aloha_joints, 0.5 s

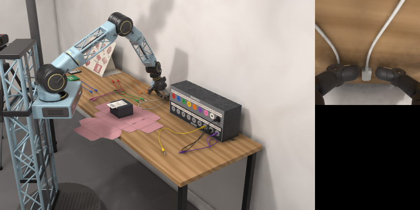R joints -35 57 12 88 -29 15 -63, 681 574 9, 26 27 -93, -63 78 5, 26, tips 0 -26 157, 30 124 157, 0 23 160, -30 125 157. Torso joints 538. Base. Camera 611 -1929 1112, 1 91 -42, 100 -1 0
[-0.602, 1.000, 0.202, 1.537, -0.501, 0.259, -1.100, 0.17, 0.000, -0.026, 0.157, 0.030, 0.124, 0.157, 0.000, 0.023, 0.160, -0.030, 0.125, 0.157, 0.538, 0.000, 0.000, 0.000]

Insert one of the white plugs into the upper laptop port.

[-0.600, 1.005, 0.206, 1.534, -0.501, 0.258, -1.102, 0.10, 0.000, -0.020, 0.157, 0.030, 0.125, 0.157, 0.000, 0.018, 0.160, -0.030, 0.125, 0.156, 0.537, 0.000, 0.000, 0.000]
